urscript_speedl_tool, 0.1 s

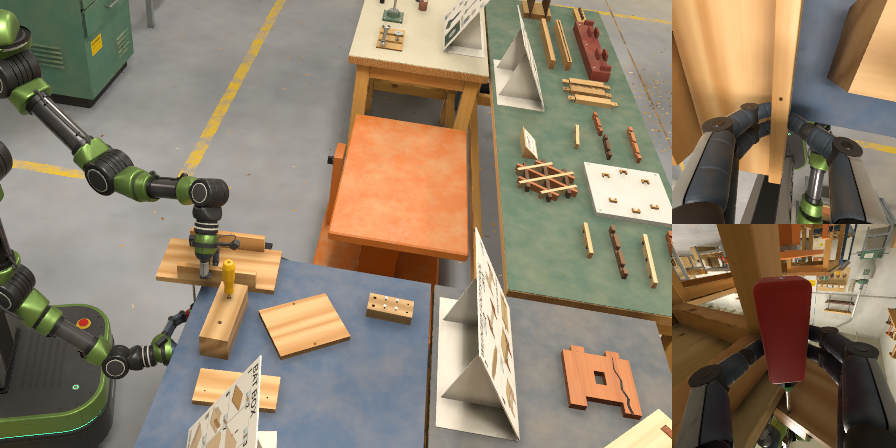R -264 1488 1309, 61 -16 78, -78 2 62, 35, tips 0 -25 143, 12 27 147, -12 26 146. L -218 1274 1300, 2 99 12, -8 12 -99, 9, tips 0 10 142, 12 -16 146, -12 -16 147. Base. Camera 2108, 6 64 77, 100 -9 0

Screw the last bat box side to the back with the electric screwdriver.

speedl(in_tool([0.000, 0.000, 0.000, 0.00, 0.00, 0.00]), a=5) # right
rq_move(215) # right
set_thumb([0.000, 0.000, 0.000]) # right
set_index([0.000, 0.000, 0.000]) # right
set_middle([0.000, 0.000, 0.000]) # right
speedl(in_tool([0.000, 0.000, 0.000, 0.00, 0.00, 0.00]), a=5) # left
rq_move(255) # left
set_thumb([0.000, 0.000, 0.000]) # left
set_index([0.000, 0.000, 0.000]) # left
set_middle([0.000, 0.000, 0.000]) # left
set_base([0.000, 0.000, 0.00])
